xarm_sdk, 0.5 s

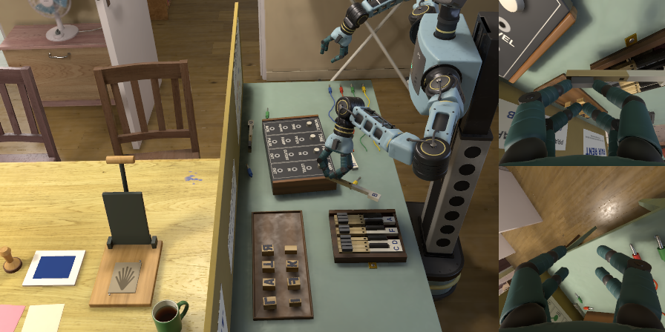R 400 -396 131, 44 -11 -89, -78 44 -44, 42, tips 19 -29 131, 19 29 131, -19 29 131, -19 -29 131. L 394 362 139, 20 39 -90, -89 46 0, 26, tips 19 22 130, 19 -21 131, -19 -7 127, -19 8 127. Base. Camera 464 1571 1264, 12 -73 -67, -99 -12 -4
right.set_servo_cartesian([400.0, -395.9, 131.0, -153.8, 5.9, -116.4])
right.set_gripper_position(317)
right.move_thumb(18.5, -28.9, 131.2)
right.move_index(18.6, 28.9, 131.0)
right.move_middle(-18.6, 28.7, 130.7)
right.move_ring(-18.6, -28.6, 131.0)
left.set_servo_cartesian([393.9, 362.1, 138.9, 179.9, 26.0, -117.3])
left.set_gripper_position(200)
left.move_thumb(18.9, 21.8, 130.0)
left.move_index(18.6, -20.7, 130.6)
left.move_middle(-18.6, -7.4, 126.6)
left.move_ring(-18.6, 8.3, 126.6)
base.move(0.0, 0.0, 0.0)

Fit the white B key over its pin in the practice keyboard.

right.set_servo_cartesian([400.0, -395.8, 131.1, -153.8, 5.9, -116.4])
right.move_index(18.6, 29.7, 131.0)
right.move_middle(-18.6, 29.0, 130.7)
right.move_ring(-18.6, -29.0, 131.1)
left.set_servo_cartesian([356.4, 445.6, 97.4, 179.5, 26.0, -85.6])
left.set_gripper_position(88)
left.move_thumb(18.9, 12.5, 127.4)
left.move_index(18.6, -6.9, 125.7)
left.move_middle(-18.6, -6.8, 127.1)
left.move_ring(-18.6, 7.4, 126.2)
base.move(0.1, 0.2, 0.0)
